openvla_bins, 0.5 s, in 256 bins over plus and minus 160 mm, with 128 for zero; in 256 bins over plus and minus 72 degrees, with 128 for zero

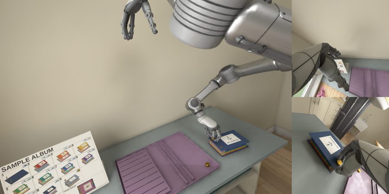R 405 245 868, 19 92 34, 58 18 -80, 26, tips 15 30 134, 26 72 136, 6 72 136, -11 44 71. L -16 -254 565, 18 91 38, 86 4 -51, 104, tips 9 10 133, 25 -112 135, 6 -113 135, -11 -113 131. Base. Camera 690, -18 -91 -38

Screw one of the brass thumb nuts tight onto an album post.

127 128 127 113 54 96 65 128 128 128 128 128 128 128 128 128 128 128 128 128 128 127 128 128 128 255 128 128 128 128 128 128 128 128 128 128 128 128 128 128 128
